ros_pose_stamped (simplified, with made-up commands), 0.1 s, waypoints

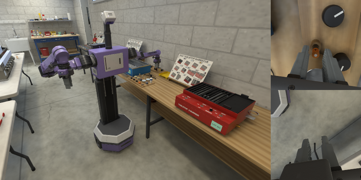R 335 -459 315, 0 0 -100, 82 -58 0, 24. L -105 815 60, 1 0 -100, 24 97 1, 28. Base. Camera 1260 -612 710, -71 53 -46, 61 79 -1
right_pose: {position: {x: 0.3349, y: -0.4585, z: 0.3154}, orientation: {x: 0.888, y: 0.459, z: 0.002, w: 0.001}}
right_gripper: {position: 0.0239}
left_pose: {position: {x: -0.1049, y: 0.8153, z: 0.0600}, orientation: {x: 0.122, y: 0.992, z: 0.002, w: 0.005}}
left_gripper: {position: 0.0282}
base: {forward: 0.0000, left: 0.0000, turn_left: 0.000}

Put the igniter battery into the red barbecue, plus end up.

right_pose: {position: {x: 0.3349, y: -0.4587, z: 0.3150}, orientation: {x: 0.888, y: 0.459, z: 0.002, w: 0.001}}
left_pose: {position: {x: -0.1048, y: 0.8153, z: 0.0610}, orientation: {x: 0.126, y: 0.992, z: 0.002, w: 0.006}}
left_gripper: {position: 0.0092}
base: {forward: -0.0001, left: 0.0000, turn_left: 0.001}
